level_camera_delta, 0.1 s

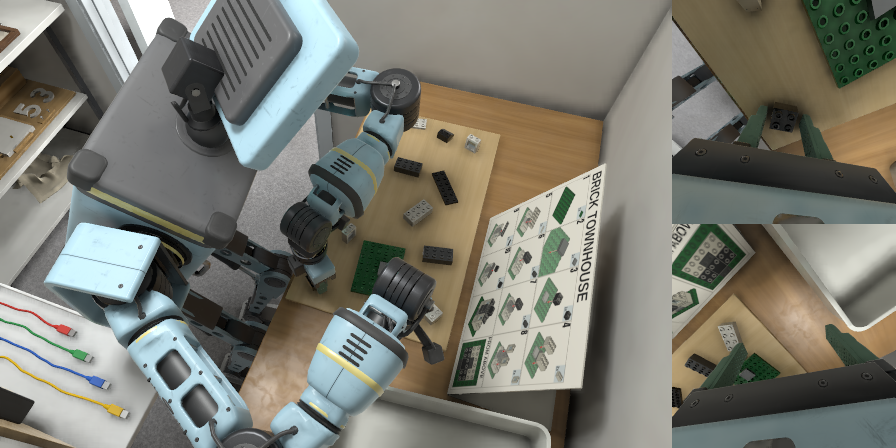R 68 861 295, -1 100 0, -71 -1 -71, 110. L -84 956 461, 0 100 0, 50 0 -87, 46. Base. Camera 986, -4 85 53, 100 4 0

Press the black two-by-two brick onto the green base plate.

L500500500500500500460 B500500500
